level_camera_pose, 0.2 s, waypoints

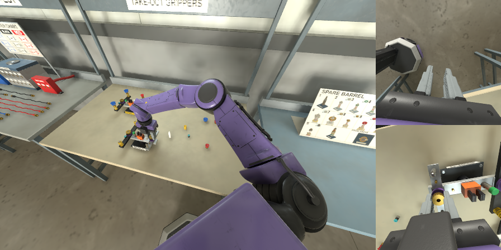R -208 575 425, 0 100 0, -97 0 25, 25. L -522 447 -32, 0 100 0, -72 0 70, 26. Base. Head -30 48. Camera 669, 0 75 66, 100 0 0
R448644356500600500403500525025 L370612242500600500428500570026 B500500500 E500500

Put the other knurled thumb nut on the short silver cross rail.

R448644356500600500464500593000 L369612242500600500428500569026
